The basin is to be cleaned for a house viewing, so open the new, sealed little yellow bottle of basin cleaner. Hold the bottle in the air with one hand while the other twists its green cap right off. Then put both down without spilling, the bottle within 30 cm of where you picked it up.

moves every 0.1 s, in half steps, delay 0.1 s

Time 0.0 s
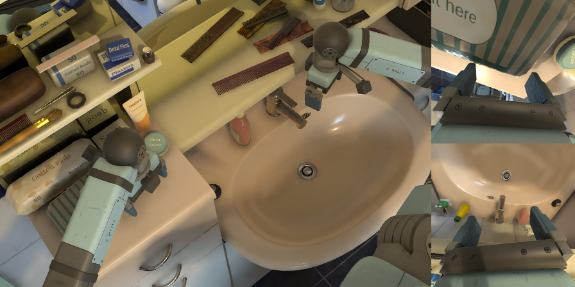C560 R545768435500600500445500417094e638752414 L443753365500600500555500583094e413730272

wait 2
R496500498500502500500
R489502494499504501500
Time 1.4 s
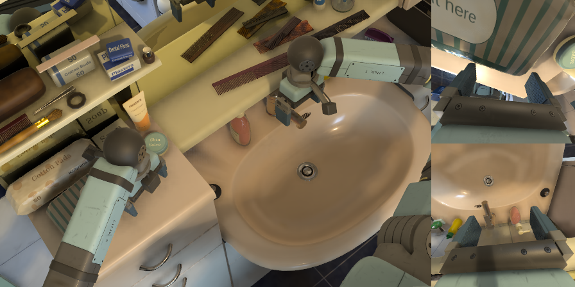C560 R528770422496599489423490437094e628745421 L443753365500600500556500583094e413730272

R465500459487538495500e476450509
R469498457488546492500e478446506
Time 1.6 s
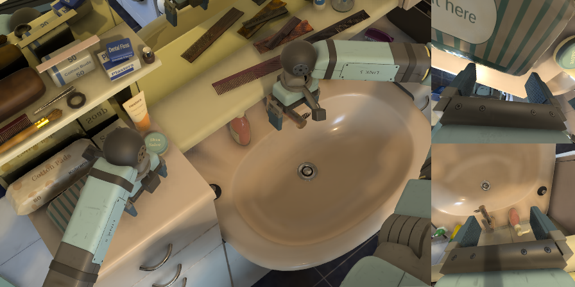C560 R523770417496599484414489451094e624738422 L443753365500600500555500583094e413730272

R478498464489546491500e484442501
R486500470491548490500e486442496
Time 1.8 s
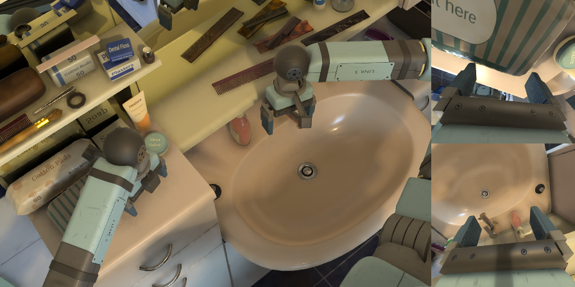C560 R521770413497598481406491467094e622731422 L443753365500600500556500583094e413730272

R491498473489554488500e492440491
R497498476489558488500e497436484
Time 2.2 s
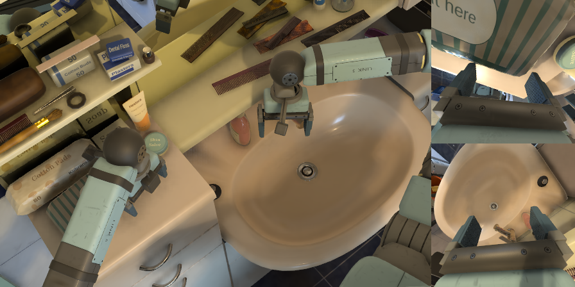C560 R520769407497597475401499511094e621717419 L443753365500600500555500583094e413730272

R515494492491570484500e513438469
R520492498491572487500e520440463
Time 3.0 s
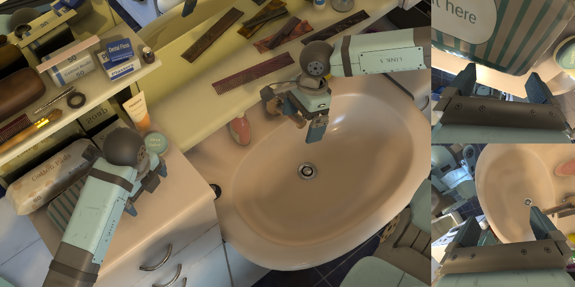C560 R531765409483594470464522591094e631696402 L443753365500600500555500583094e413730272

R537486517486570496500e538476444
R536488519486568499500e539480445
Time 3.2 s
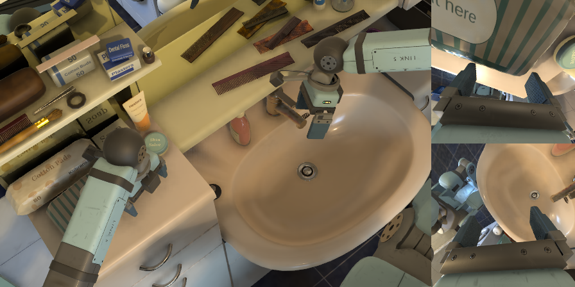C560 R536763412474592471498529596094e638691393 L443753365500600500556500583094e413730272

R537490517484564501500e538486447
R536490516484560501500e535492449
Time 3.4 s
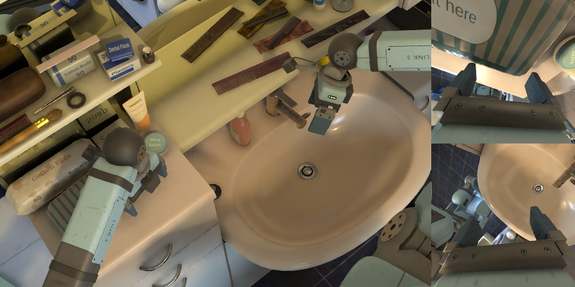C560 R540762414467590473522535591094e642689387 L443753365500600500556500583094e413730272

R535492514484554501500e533496453
R531492513486548502500e529498457
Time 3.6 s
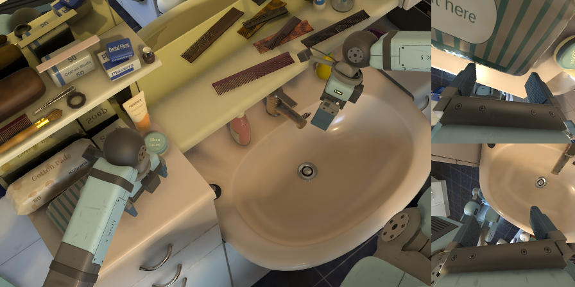C560 R544761415461589475540541582094e646689381 L443753365500600500556500583094e413730272

R526494511487542504500e524498462
R525496510487536504500e521500467
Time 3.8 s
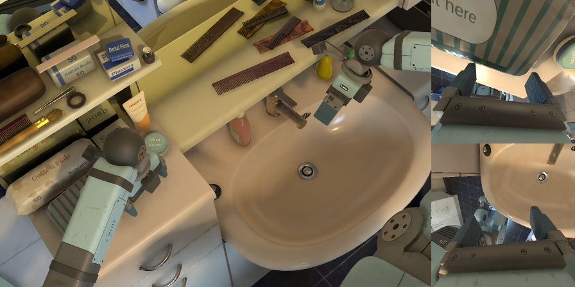C560 R547761416455587478553546572094e649689377 L443753365500600500556500583094e413730272

R521496508490530504500e518502473
R517498506494522503500e514502479
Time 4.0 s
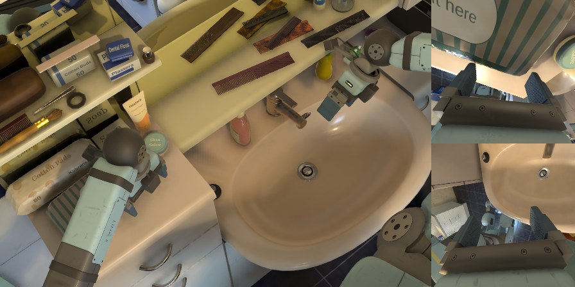C560 R549760417452585479559549565094e650689375 L443753365500600500556500583094e413730272

R511498503494514503500e509502486
R504498502496508501500e505500493
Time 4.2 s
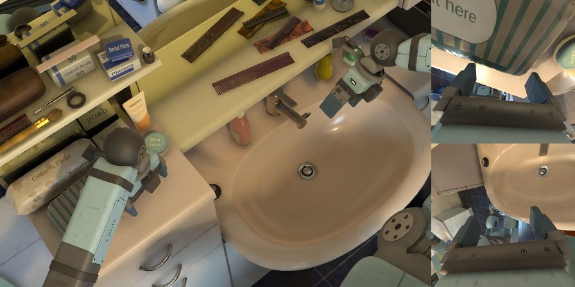C560 R551760418449584481563551558094e652690372 L444753365500600500556500583094e413730272

R501500501
hold
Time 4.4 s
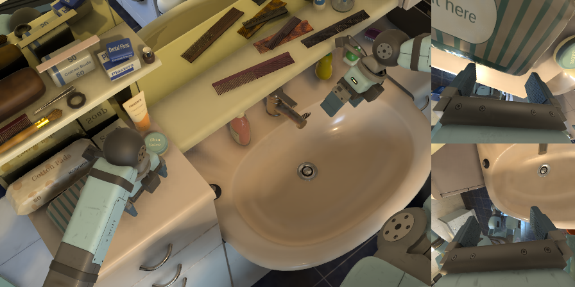C560 R551760418449584481564552557094e653689372 L443753365500600500556500583094e413730272

hold
R502508509506502500476 L506500500500504500460
R505516520513506502500 L511500501500510500460e504482502
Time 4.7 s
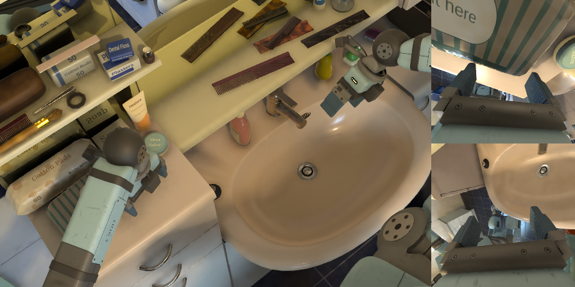C560 R551760418449584482564551557094e652689372 L444753365500600500556500583094e413730273

R507530531520510504500 L524500503500518500460e507474502
R512542543527512506500 L534500502500524500463e510480508
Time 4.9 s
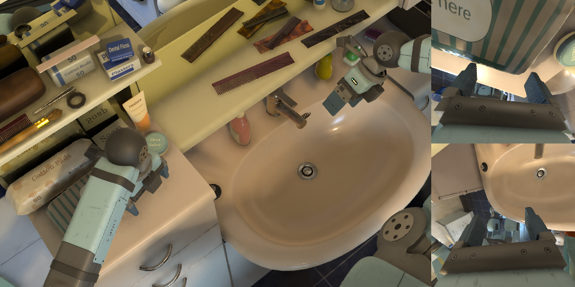C560 R552762421448584488565549558070e652689372 L445753365500600500560500580071e414727273

R513546550531514507500 L545500505500530500500
R512546552531514507500 L554500505500532500500
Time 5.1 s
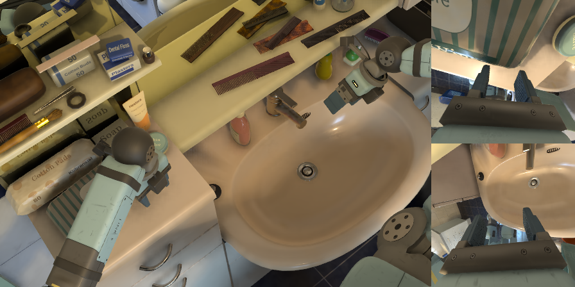C560 R553768426445584500567544560070e652689372 L450753365500600500568500573044e415726274

R513546550531514507500 L562500506500530500500
R513546550532514506500 L566500507500530500500
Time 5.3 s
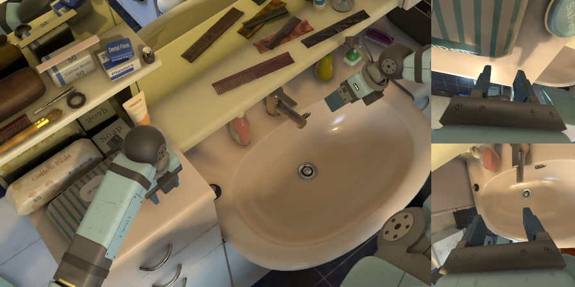C560 R554771431444582510569540561070e652689372 L454753366500600500575500567044e416726275

R513546553534514507500 L566500507500532500500
R510546553534516507500 L566500505500532500500
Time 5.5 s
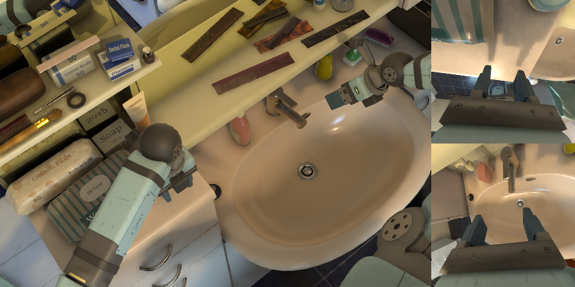C560 R556778438442577526572533562070e648686376 L464753367500600500584500555044e420726280

R512546552532516506500 L568500506500532500500e529476523
R512544552531514507500 L565502506500532500500e530466518
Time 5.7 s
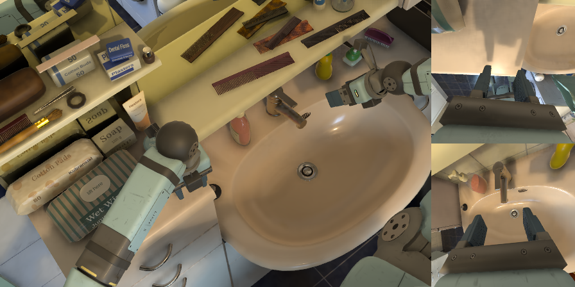C560 R557782442442573535574529561070e644684378 L469753367500600500588500547044e421726281

R512544554531514507500 L565502506500530500500
R513544556532516506500 L566506507499530499500
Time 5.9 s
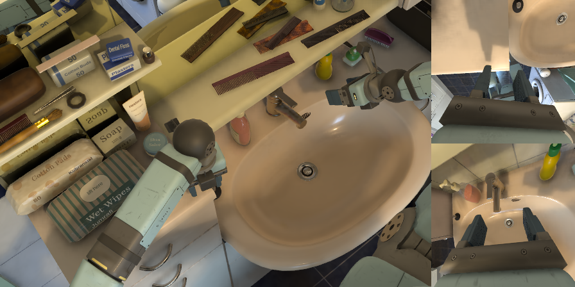C560 R558787448442567547576524560070e636681384 L477753368500600500594500535044e425722284

R510544556532516506500 L562510509499532499500
R510544556531514507500 L556512506500532500500
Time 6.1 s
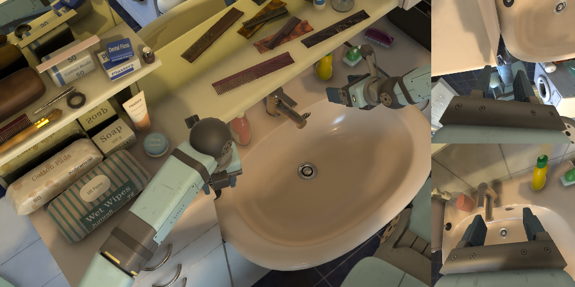C560 R560793455444557560580517558070e624682396 L486754369500600500598500521044e430722289

R513544556531514507500 L549510504500530500500
R513544556534516507500 L540510502500530500500
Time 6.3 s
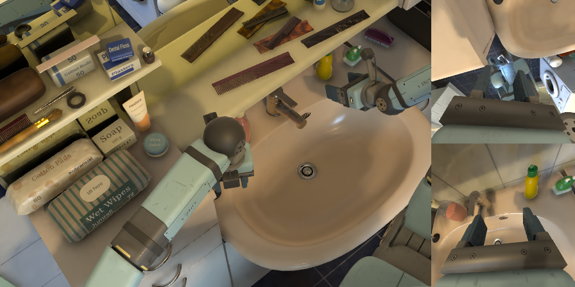C560 R561798462446548569582513556070e624690403 L492755369500600500600500509044e433723291

R510544556534516507500 L524508503500532500500
R507542556531514507500 L513504502501532499500
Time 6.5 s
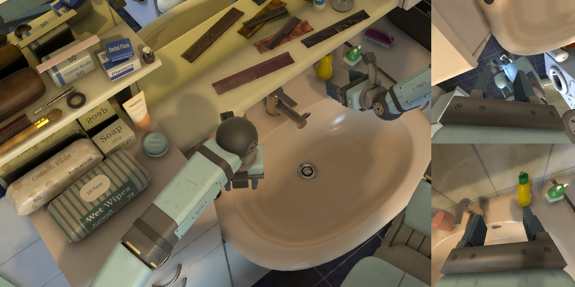C560 R562803468449537578585508552070e625699409 L496756370500600500600500497044e434724292

R509542554531514507500 L506502500501532499500
R510540550531514507500 L501500499500530500500
